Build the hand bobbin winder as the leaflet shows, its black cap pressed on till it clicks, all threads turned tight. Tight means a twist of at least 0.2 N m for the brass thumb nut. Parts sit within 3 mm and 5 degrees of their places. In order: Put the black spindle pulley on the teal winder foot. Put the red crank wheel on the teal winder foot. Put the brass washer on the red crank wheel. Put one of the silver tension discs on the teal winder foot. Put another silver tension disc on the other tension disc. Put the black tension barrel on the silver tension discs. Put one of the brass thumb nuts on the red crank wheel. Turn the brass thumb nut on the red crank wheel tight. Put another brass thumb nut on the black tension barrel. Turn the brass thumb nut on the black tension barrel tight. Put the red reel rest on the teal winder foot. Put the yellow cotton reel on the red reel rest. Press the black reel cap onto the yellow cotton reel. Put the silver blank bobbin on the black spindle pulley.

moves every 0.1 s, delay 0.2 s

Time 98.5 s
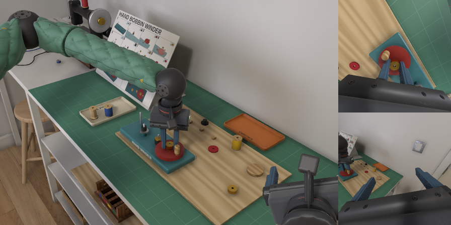C533 R562604366535517592587457475110e532686231 L501666457500600500402500520024e387592509

L499499500500445500500
L499497499500443499500
L499498499500443499500e505494497
L499499500500442500500
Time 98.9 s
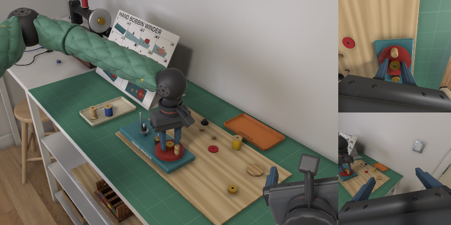C533 R562604366535517592587457475110e532686231 L501666457500600500411500454033e387589508

L499499500500445500500
L499499500500447500500e505493497
L498498500500453500500
L498498500500472500500
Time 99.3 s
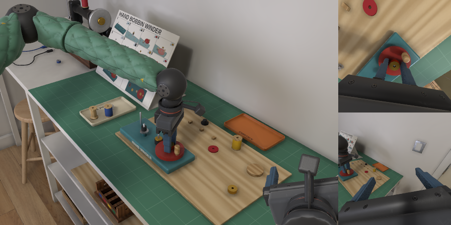C533 R562604366535517592587457475110e532686231 L501666457500600500474500404033e388586508

L498499500500490500500
hold
hold
L499498500500519500481
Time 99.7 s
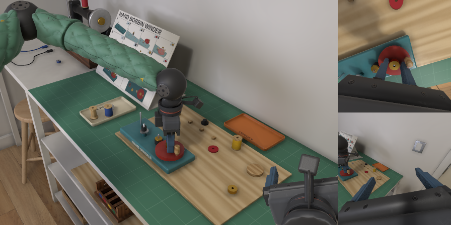C533 R562604366535517592587457475110e532686231 L501666457500600500508500400033e388584507

L499498500500539499500e504509501
L499499500500551499500
L499499500500555500500
L499499500500557500500e503512502
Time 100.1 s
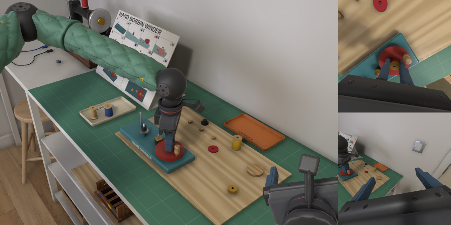C533 R562604366535517592587457475110e532686231 L501666457500600500472500404025e388585507

L499499500500555500500
L499499500500483500500
L499499500
hold
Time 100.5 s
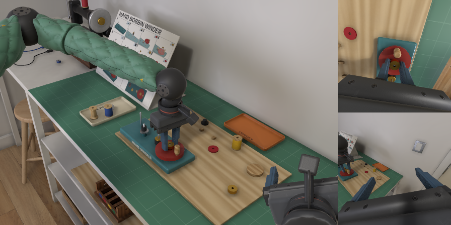C533 R562604366535517592587457475110e532686231 L501666457500600500415500447027e387589508

hold
hold
L499499500500506500500
L499499500500513499500
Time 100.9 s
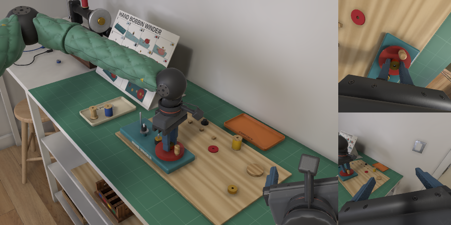C533 R562604366535517592587457475110e532686231 L501666457500600500440500420024e387588508

L499498500500516499500
L498499500500516500500
L499499500500512500500
L499499500500509500500
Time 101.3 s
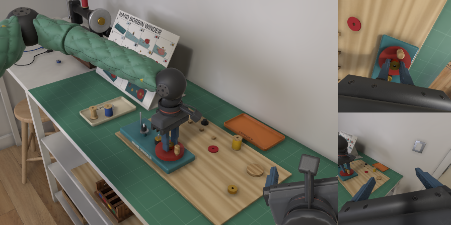C533 R562604366535517592587457475110e532686231 L501666457500600500428500431025e387589508

L499499500500506500500
L499499500500506500500e504500499
L499499500500506500500
L499499500500506499500
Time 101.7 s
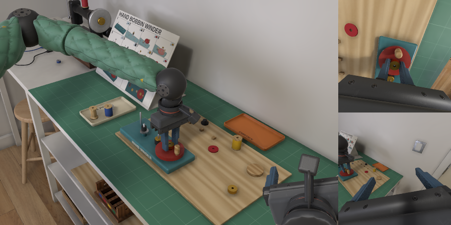C533 R562604366535517592587457475110e532686231 L501666457500600500420500440026e387590508

L499499500500510499500
L499499501500514500500
L499499501500515500500
L499498500500515500500
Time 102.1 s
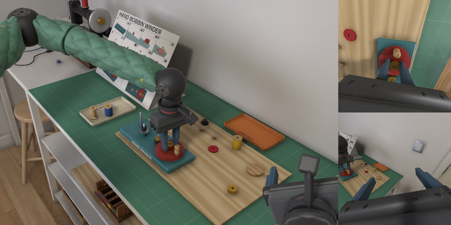C533 R562604366535517592587457475110e532686231 L501666457500600500413500450026e387590508

L499498500501516499500
L499498500500516499500
L499498500500516500500
L499499500500515500500e505502499
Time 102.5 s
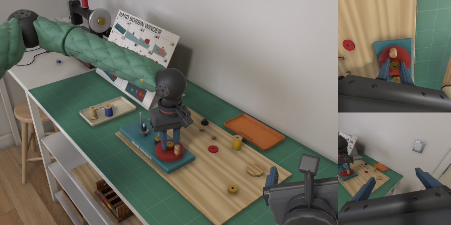C533 R562604366535517592587457475110e532686231 L501666457500600500404500470026e387591509

L499499500500515500500
L499499500500515500500
L499499500500516500500
L499499501500515499500
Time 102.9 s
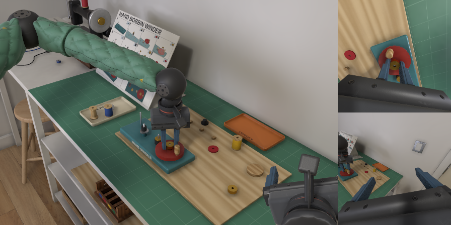C533 R562604366535517592587457475110e532686231 L501666457500600500400500492025e387591509

L499499501500510499500
hold
hold
L499499500500501500510
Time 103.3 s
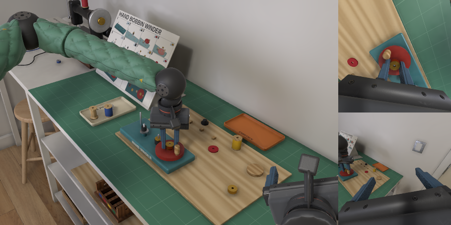C533 R562604366535517592587457475110e532686231 L501666457500600500400500508026e387593509

L499499500500500500508
hold
L499498500
hold
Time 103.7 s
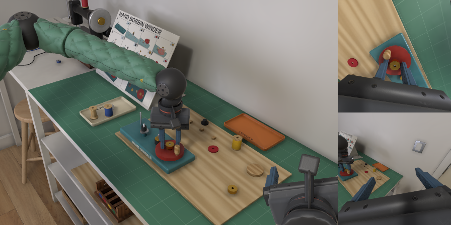C533 R562604366535517592587457475110e532686231 L501666457500600499400500508033e387593509

hold
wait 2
L499487500
L500473498500499500500
L508463492500494500500e512482493
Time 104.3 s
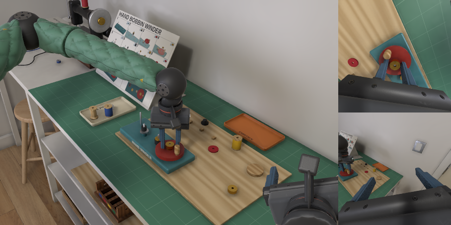C533 R562604366535517592587457475110e532686231 L501666457500600500400500508033e387593509

L517461485500488500500e524479488
L525473478500479500500e533483485
L529486475500471500503
L529496476500468500500
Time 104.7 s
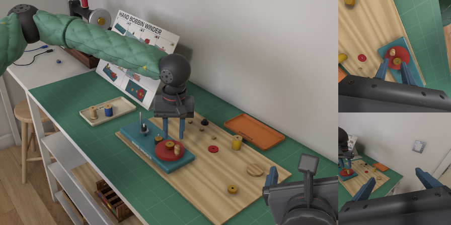C533 R562604366535517592587457475110e532686230 L505653454500600500400500500033e390585506

L527498477500467499500
L524498478500467499500
L523498479501468500500e534492481
L524498479500467500500e534492480
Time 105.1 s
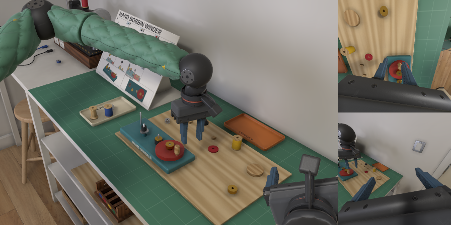C533 R562604366535517592587457475110e532686231 L517650443500600500410500456036e404581500

L525498479500467499503
L524500479500467500500
L523502480500468500500
L523507480500467500500
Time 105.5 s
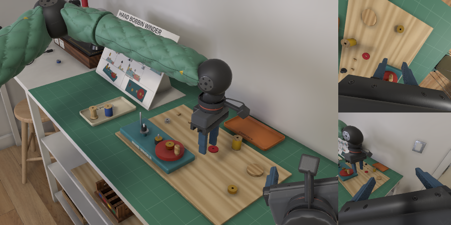C533 R562604366535517592587457475110e532686231 L528650434500600500441500419039e416576492

L521513481500468499500
L518522483500468499500e528505481
L514528487500470500500e526509483
L510529491500474500500
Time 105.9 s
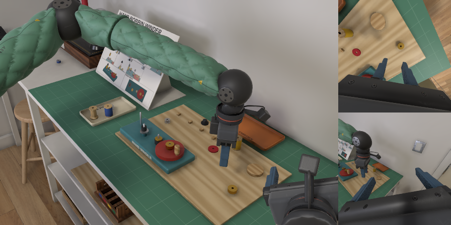C533 R562604366535517592587457475110e532686231 L538654426500600500485500401039e428575484

L506529494500479499500
L504523496501487499500
L502515497500494500500
L501507498500498500500
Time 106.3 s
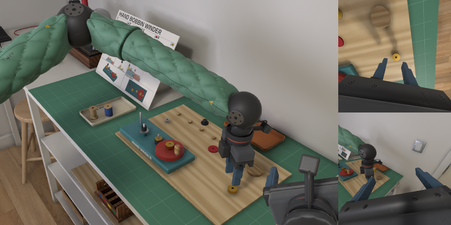C533 R562604366535517592587457475110e533686231 L543666421499600500523500403039e435578479

L499502500
hold
hold
L499504500
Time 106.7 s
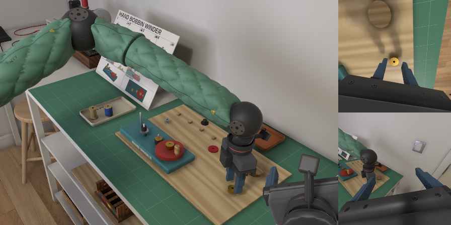C533 R562604366535517592587457475110e533686231 L544671421499600500529500404039e437580478

L499510500
L499512500
L498509500
L498504499
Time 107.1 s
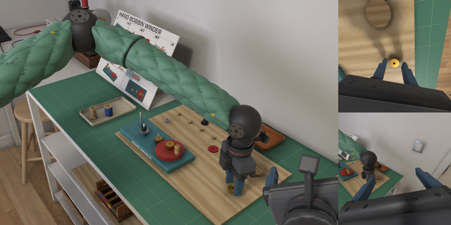C533 R562604366535517592587457475110e533686231 L544674421499600500528500404039e437582478

L498501499
L499499500
L499498500500500499475
L499498500
hold
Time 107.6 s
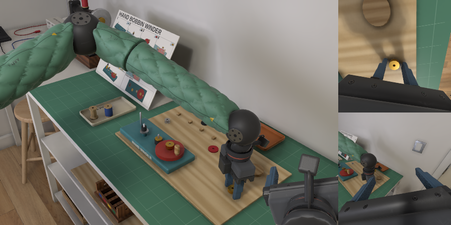C533 R562604366535517592587457475110e533686231 L544676421499600500528500404039e438583479

hold
hold
hold
L494488505
L488477510
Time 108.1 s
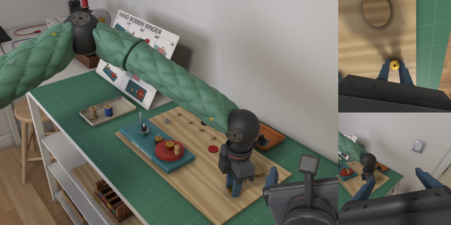C533 R562604366535517592587457475110e533686231 L544676421500600500528500404024e438583479

L481467516
L474463521
L470462526e469482516
L466465528
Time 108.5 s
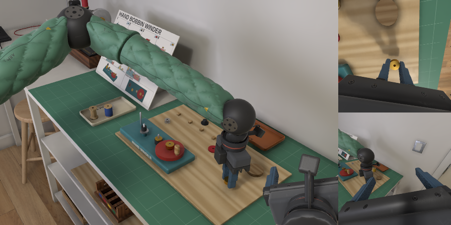C533 R562604366535517592587457475110e533686231 L540669424500600500528500404024e432579482

L464472530
L462479533
L460485536500499501500
L458491537e459499519
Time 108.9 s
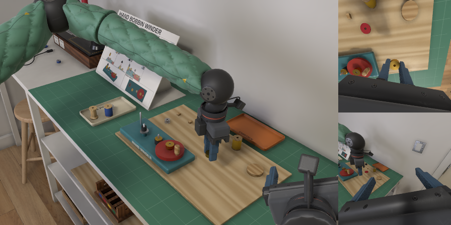C533 R562604366535517592587457475110e532686231 L527655436501600500528500404024e415571490

L458496536e459501518
L458498536e458504517
L457502537e457508517
L459504535e458510515
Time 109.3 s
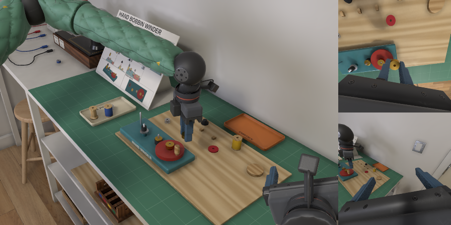C533 R562604366535517592587457475110e532686231 L510651451500600500529500404024e396569499

L460505535e460511513
L461506533e462511511
L466507528e468511509
L473507522e475511507
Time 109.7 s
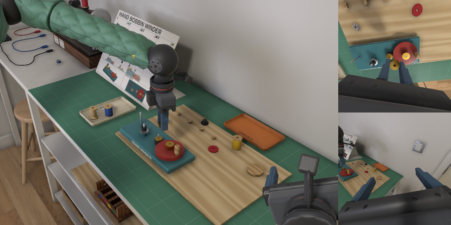C533 R562604366535517592587457475110e532686231 L493653467500600500529500404024e375572506

L480507517e483509505
L486504512
L492501506
hold
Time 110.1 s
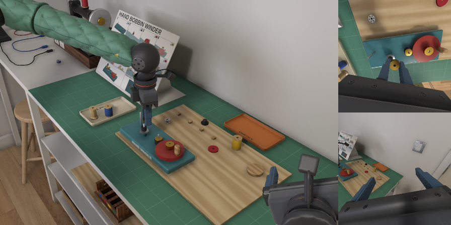C533 R562604366535517592587457475110e532686230 L482656477500600500529500404024e362575509

hold
L499499500
hold
hold
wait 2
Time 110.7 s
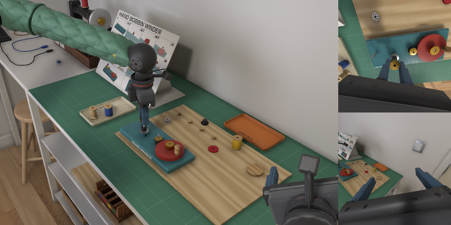C533 R562604366535517592587457475110e532686231 L480657479500600500529500404024e360576510

hold
L498500500
L498502500
L498503500
L499503500
L499503500
L499504500
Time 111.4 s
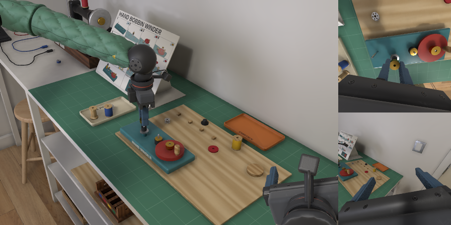C533 R562604366535517592587457475110e532686231 L480658479500600500529500404024e360576510

L498504500
L498504500
L499502500
L499499500
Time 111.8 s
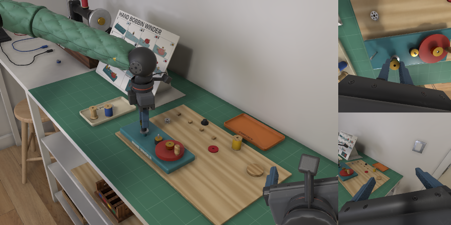C533 R562604366535517592587457475110e532686230 L480660479500600500529500404024e360577510

hold
hold
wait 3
L499499500500516500500
L499499500500534499500
